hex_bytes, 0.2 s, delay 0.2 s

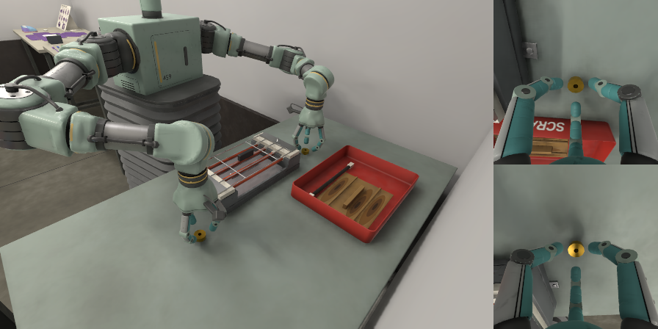R -100 484 414, 0 100 0, -99 0 -16, 46, tips 0 -31 147, 27 15 147, -27 16 146. L 239 485 820, 0 100 0, 17 0 99, 46, tips 0 31 147, 26 -16 147, -27 -15 147. Base. Camera 525, 2 58 82, 100 -3 0

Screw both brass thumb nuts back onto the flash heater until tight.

80080083F800800800ADB8008008008008008008008008008017FD83E800800800AD0800800800800800800800800800800800800
